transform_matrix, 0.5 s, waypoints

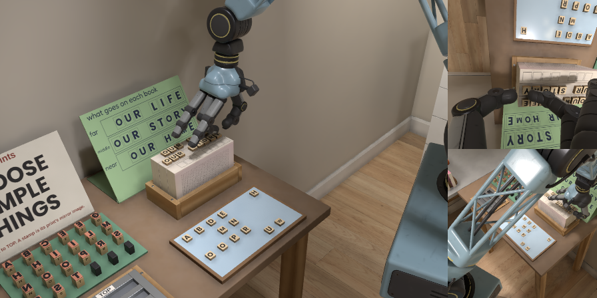R 674 -179 927, 4 13 -99, 28 95 14, 18, tips 0 -21 157, 30 124 158, 0 20 162, -30 124 158. Camera 131 787 1608, 40 -73 -56, -88 -47 -2
matrix: -0.958 0.284 0.043 0.674 0.288 0.949 0.131 -0.179 -0.004 0.138 -0.990 0.927; gripper: 0.018; thumb: 0.000 -0.021 0.157; index: 0.030 0.124 0.158; middle: 0.000 0.020 0.162; ring: -0.030 0.124 0.158

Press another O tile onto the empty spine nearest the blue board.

matrix: -0.958 0.287 0.029 0.627 0.288 0.952 0.104 -0.095 0.003 0.108 -0.994 0.938; thumb: 0.000 -0.021 0.158; index: 0.030 0.124 0.157; middle: 0.000 0.020 0.160; ring: -0.030 0.124 0.157
